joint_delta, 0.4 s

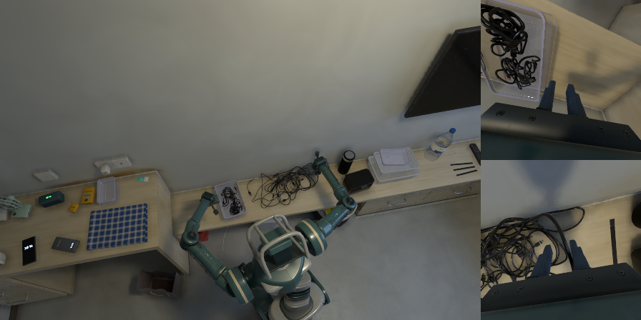R joints 21 68 -17 76 66 -78 15, 445 -585 93, 19 -8 -98, -36 -93 0, 35. L joints 100 19 -121 73 -80 56 38, 598 106 141, 23 -6 -97, 24 97 0, 22. Torso joints 116. Base. Camera -224 236 1998, 46 -21 -86, -51 -86 -7

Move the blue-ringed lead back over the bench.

R481566536610562443503500 B500500500
